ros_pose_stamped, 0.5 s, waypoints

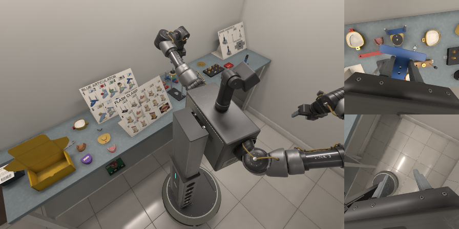R 519 -135 354, 23 34 -91, 82 -57 0, 62. L 213 799 238, 3 21 -98, 99 -11 0, 35. Base. Camera -388 -414 1102, 27 59 -76, 91 -41 0
right_pose: {position: {x: 0.5188, y: -0.1348, z: 0.3543}, orientation: {x: -0.867, y: -0.452, z: -0.185, w: 0.097}}
right_gripper: {position: 0.0619}
left_pose: {position: {x: 0.2129, y: 0.7988, z: 0.2380}, orientation: {x: -0.742, y: -0.662, z: -0.080, w: 0.070}}
left_gripper: {position: 0.0355}
base: {forward: 0.0000, left: 0.0000, turn_left: 0.000}

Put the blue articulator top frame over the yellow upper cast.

right_pose: {position: {x: 0.5190, y: -0.1349, z: 0.3541}, orientation: {x: -0.867, y: -0.452, z: -0.185, w: 0.097}}
left_pose: {position: {x: 0.2010, y: 0.8371, z: 0.1383}, orientation: {x: -0.602, y: -0.791, z: -0.065, w: 0.090}}
left_gripper: {position: 0.0256}
base: {forward: 0.0001, left: 0.0000, turn_left: 0.000}
